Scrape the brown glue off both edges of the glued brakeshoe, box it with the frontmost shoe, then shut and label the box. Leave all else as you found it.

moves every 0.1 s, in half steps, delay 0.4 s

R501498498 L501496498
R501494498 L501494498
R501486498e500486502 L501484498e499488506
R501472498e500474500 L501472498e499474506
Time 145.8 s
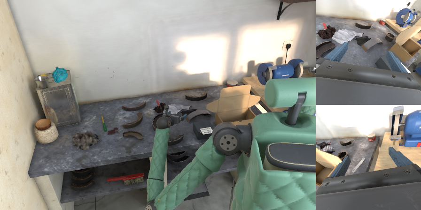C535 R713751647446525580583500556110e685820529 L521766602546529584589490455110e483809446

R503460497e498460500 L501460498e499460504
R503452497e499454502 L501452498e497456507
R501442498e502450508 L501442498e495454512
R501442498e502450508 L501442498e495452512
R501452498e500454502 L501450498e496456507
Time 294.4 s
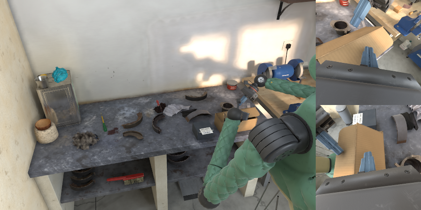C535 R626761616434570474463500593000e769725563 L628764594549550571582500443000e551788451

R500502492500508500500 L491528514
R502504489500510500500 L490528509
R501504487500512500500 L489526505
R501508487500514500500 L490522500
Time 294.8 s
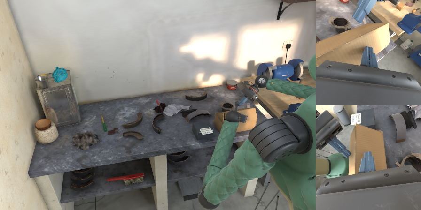C535 R627762616433570477467499594000e771725562 L628771597550550571582500443000e551788451

R501508487500516500500 L493516497
R504510489500518500500 L495510495
R503510487500516500500 L495506497
R503512487500516500500 L495504495
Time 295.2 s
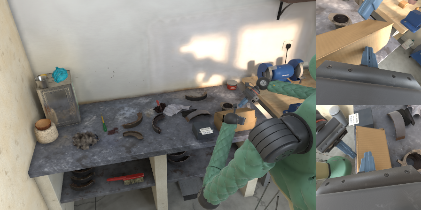C535 R627763614431570482474500597000e773725560 L626777599549550571582500443000e551788450

R502510489500516500500 L498500492
R502510489500516500500 L500500484
R502510491500516500500 L502500475
R502508489 L505500468
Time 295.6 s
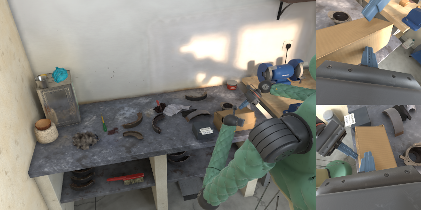C535 R628766612430570490486500599000e777725558 L626779599550550571582500443000e550788449

R500504492e500500500 L507500468
R499502494 L505502476
hold
hold
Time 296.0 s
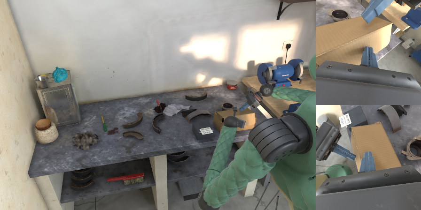C535 R628769611429570498497500600000e780726555 L626780595549550571582500443000e550789446

R500498498
hold
Re497484513 L500496498
Re499466523
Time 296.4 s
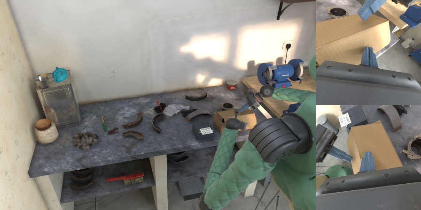C535 R629770610429570498497500600000e780725555 L627781592549550571582500443000e551790442

Re500456527
Re497462523
Re497460523
Re495462524
Re495460524
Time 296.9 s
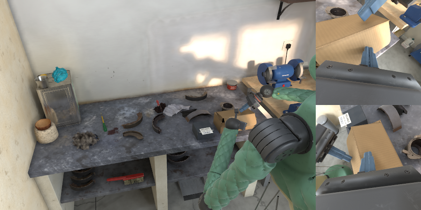C535 R629770610429570498497500600000e781721557 L627780592549551571582500443000e551790442

Re493462522
Re492464520
Re491466521
Re490472519
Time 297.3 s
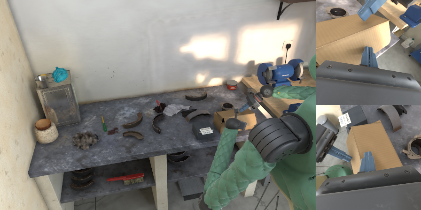C535 R629770610429570498497500600000e782712561 L627780592549550571582500443000e551790442

hold
hold
R512470497502500500510 L500490498
R526444498500500500500 L499484496502502500500
